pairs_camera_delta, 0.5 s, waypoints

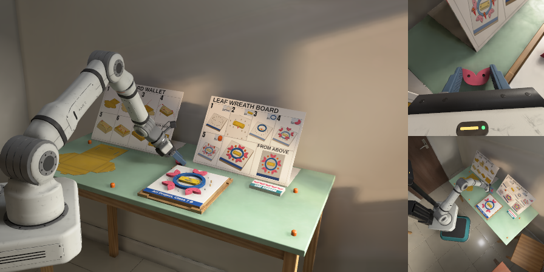R -98 100 1702, 64 63 45, 30 34 -89, 54. Camera 1488, 4 -94 -35

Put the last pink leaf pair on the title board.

position x=+13 y=-33 z=-34 rotation rx=+0.0 ry=+0.5 rz=+0.2 grip=-9
